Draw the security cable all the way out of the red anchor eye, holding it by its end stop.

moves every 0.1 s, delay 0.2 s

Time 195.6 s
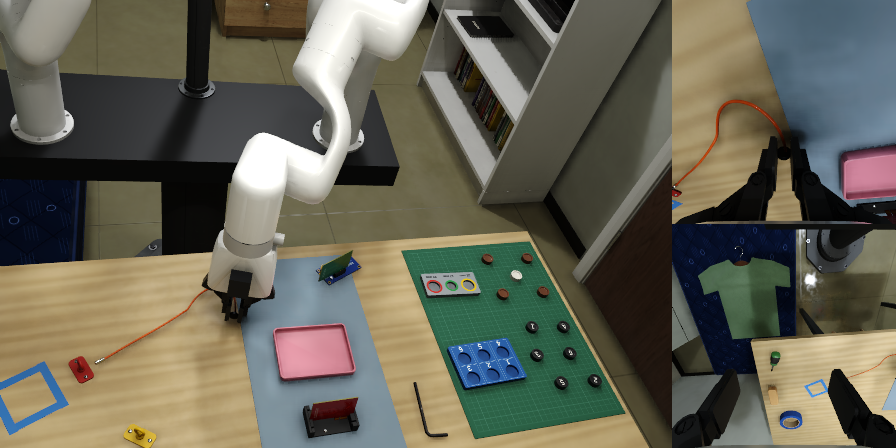C545 R379662435500600500598500518089e412610536 L501723408496599490600503497014e535621508

L508504508
L504502504
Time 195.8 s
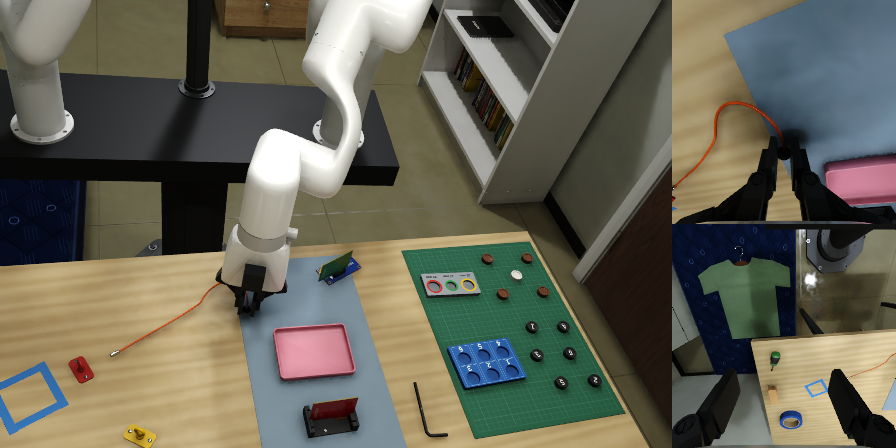C545 R379662435500600500598500518089e412610536 L505724411496599490600504497014e536619509

hold
hold
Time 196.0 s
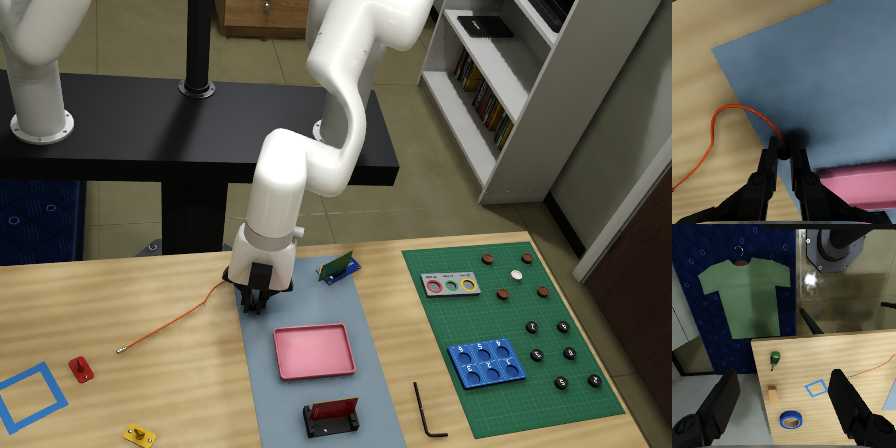C545 R379662435500600500598500518089e412610536 L506724413496599490600504497014e537619510

hold
L500500500500500500526
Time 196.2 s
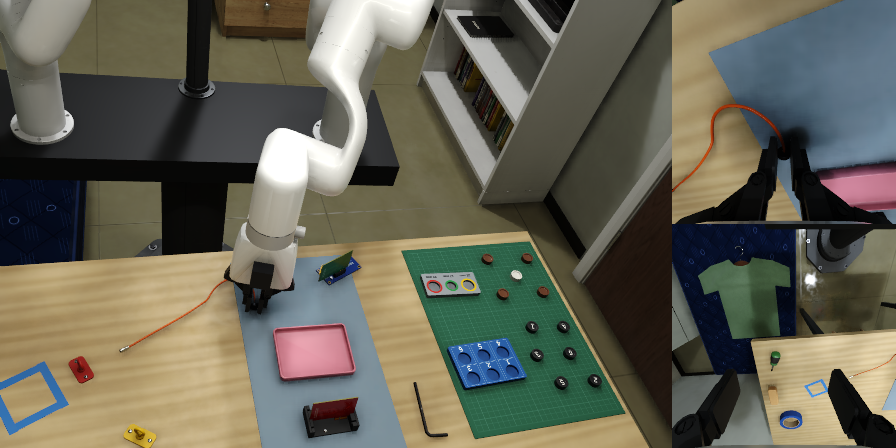C545 R379662435500600500598500518089e412610536 L506724413496599490600503497014e537619510

hold
hold
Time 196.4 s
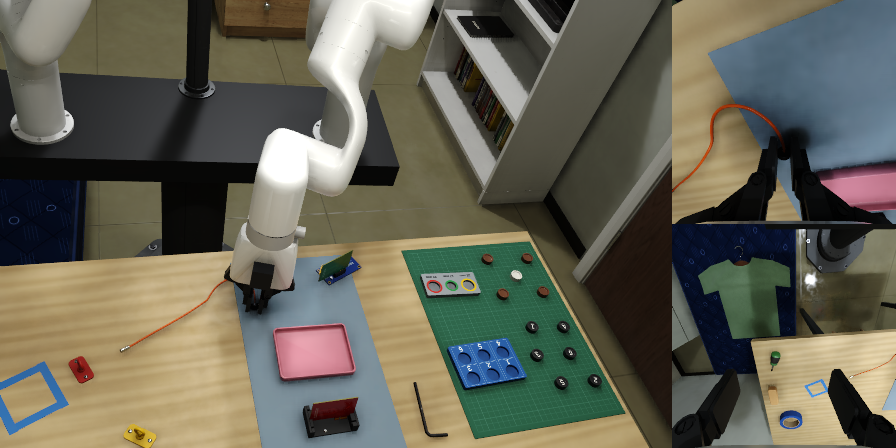C545 R379662435500600500598500518089e412610536 L506724413496599490600503497014e537619510

hold
L500500500500500500514
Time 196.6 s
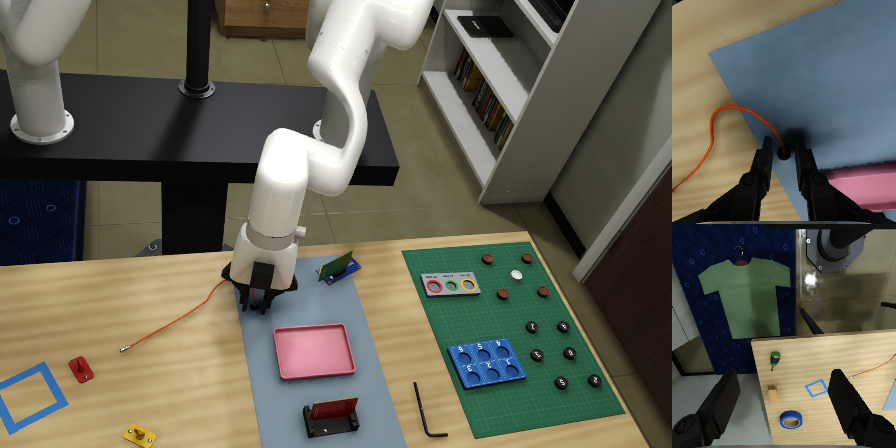C545 R379662435500600500598500518089e412610536 L506724413496599490600503497039e537619510

L500494500
L500485500500500500540
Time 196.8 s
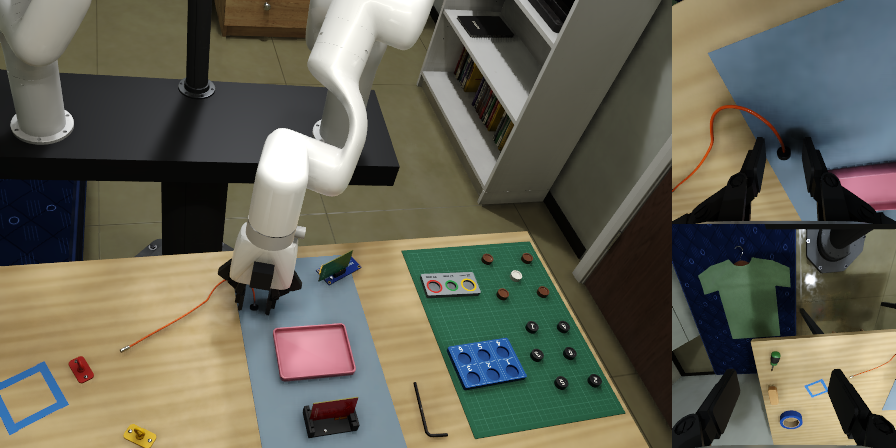C545 R379662435500600500598500518089e412610536 L506724413496599490600503497048e537619510

L500468502500500500536
L501453506
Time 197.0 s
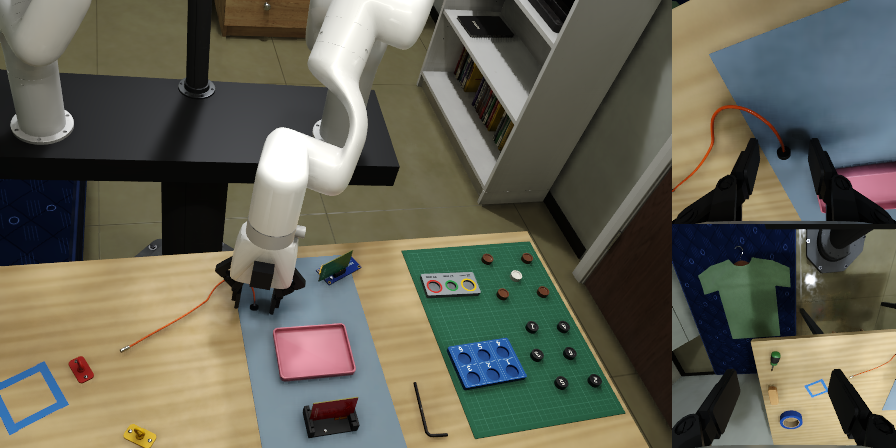C545 R379662435500600500598500518089e412610536 L506722413496599490600503497061e537618511

L502443512
L504443519500500500500
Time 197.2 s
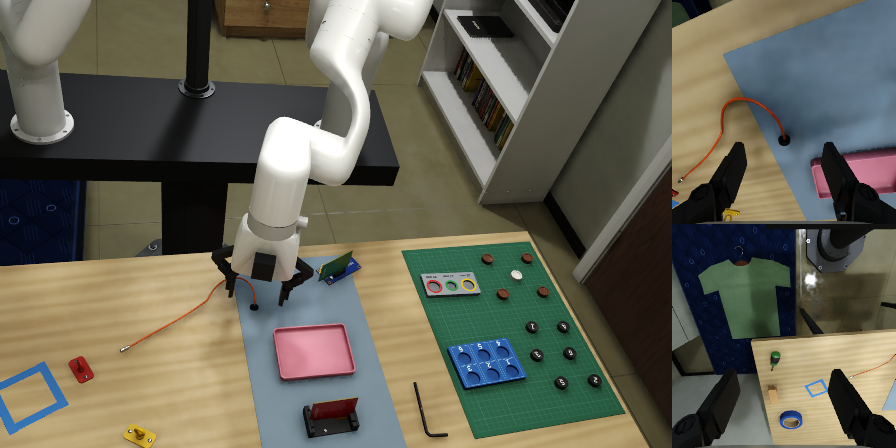C545 R379662435500600500598500518089e412610536 L506714414496599490600503497089e538615515

L505455523
L504469519
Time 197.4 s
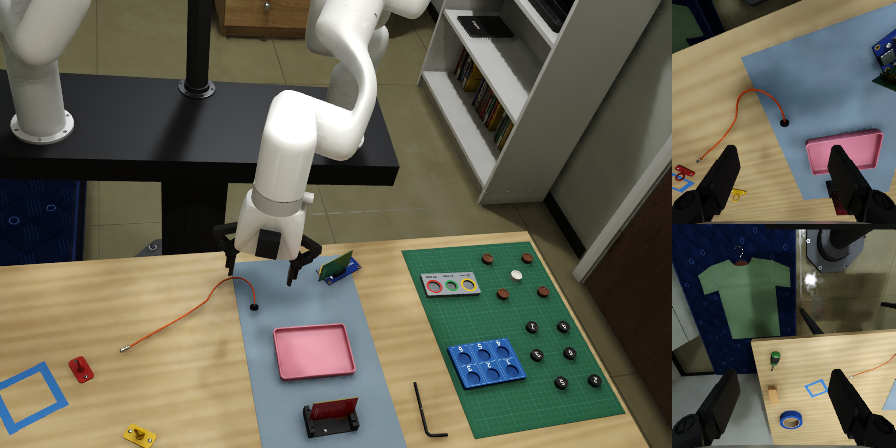C545 R379662435500600500598500518089e412610536 L507703417496599490600503497089e539611521

L502486513
hold
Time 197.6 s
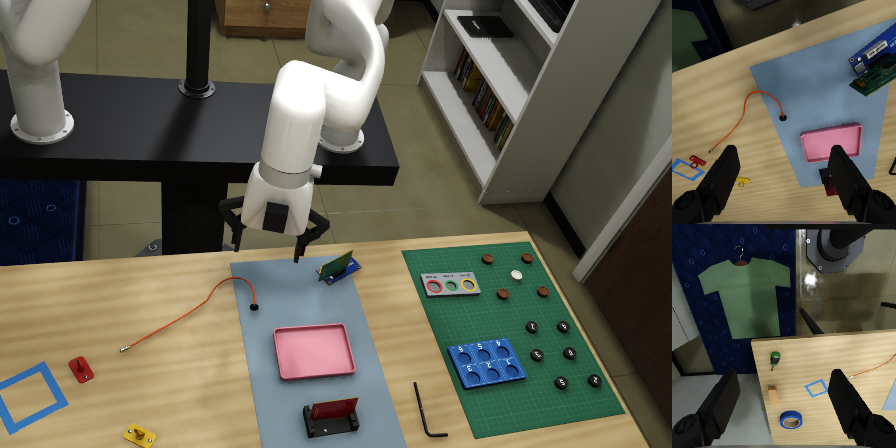C545 R379662435500600500598500518089e412610536 L508696421496599490600504497089e539609527

hold
L501501500
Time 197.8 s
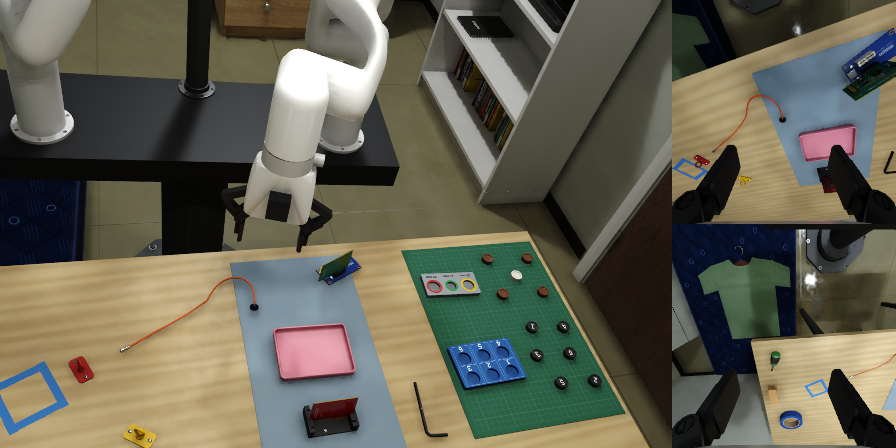C545 R379662435500600500598500518089e412610536 L508694422496599490600503497089e539608528

hold
hold
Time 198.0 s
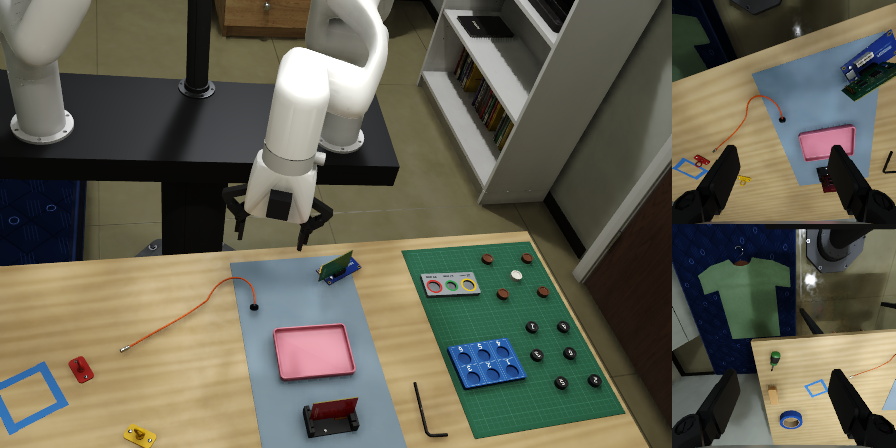C545 R379662435500600500598500518089e412610536 L509694422496599490600503497089e539608528

hold
hold
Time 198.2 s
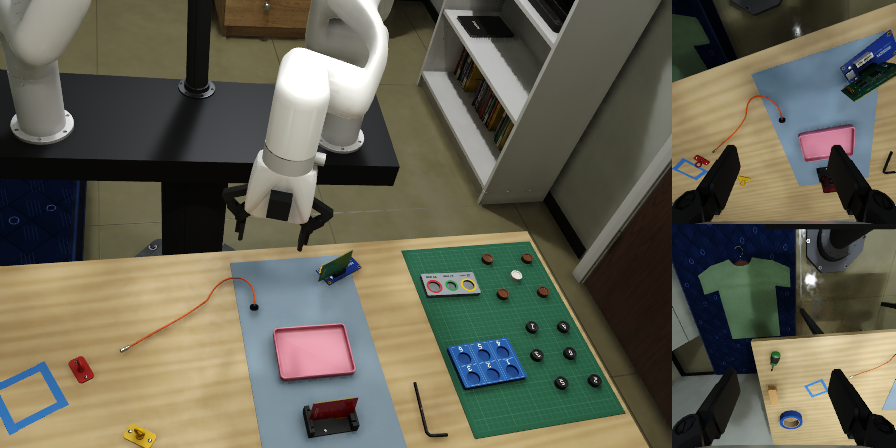C545 R379662435500600500598500518089e412610536 L509694422496599490600503497089e539608528

hold
hold
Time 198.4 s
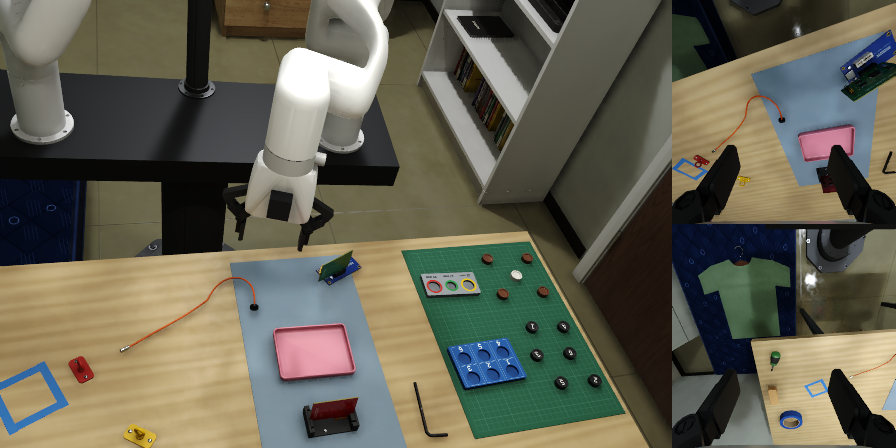C545 R379662435500600500598500518089e412610536 L509694422496599490600503497089e539608528

hold
hold
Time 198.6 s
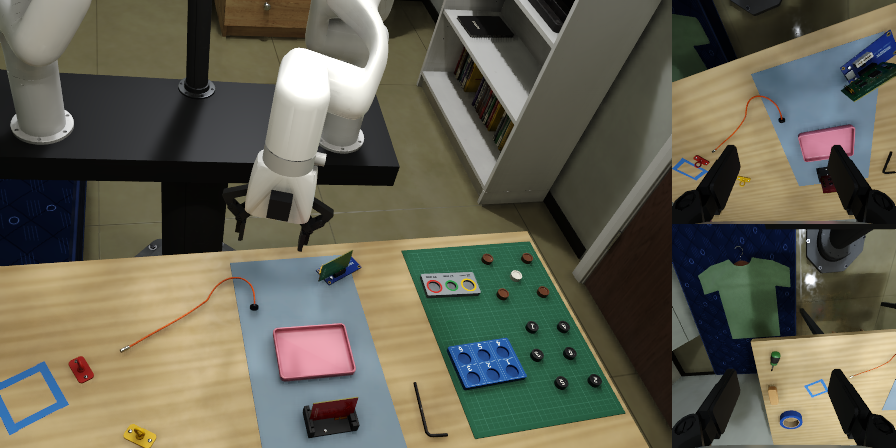C545 R379662435500600500598500518089e412610536 L509694422496599490600503497089e539608528

done
